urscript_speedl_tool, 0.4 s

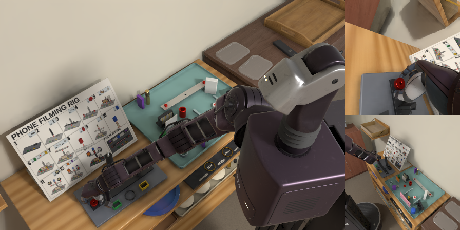R -293 1148 573, 1 100 1, -99 1 10, 18, tips 11 19 104, 17 60 105, 6 38 58, -8 35 52, -18 35 47. Base. Camera 1184, -1 76 65, 100 1 0

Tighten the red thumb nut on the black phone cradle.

speedl(in_tool([0.000, 0.000, 0.000, 0.00, 0.00, 0.00]), a=5)
rq_move(255)
set_thumb([0.003, 0.036, -0.003])
set_index([0.000, -0.035, -0.005])
set_middle([0.000, 0.000, 0.000])
set_ring([0.000, 0.000, 0.000])
set_little([0.000, 0.000, 0.000])
set_base([0.000, 0.000, 0.000])
